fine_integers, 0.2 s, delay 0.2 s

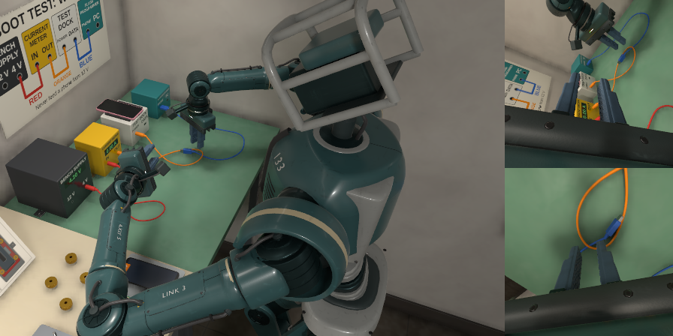R 469 -344 72, 2 -2 -100, 90 -44 3, 22. L 476 -86 212, 17 -96 -21, -35 14 -93, 26. Base. Camera -5 700 970, 20 -73 -65, -94 -33 8
46916,-34404,7250,26443,16482,190,2171,47638,-8597,21226,5847,-22966,19082,2570,0,0,0

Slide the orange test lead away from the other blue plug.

46102,-33486,5290,25831,17800,-233,2171,47636,-8609,21247,5845,-22973,19082,2570,-4,0,-1
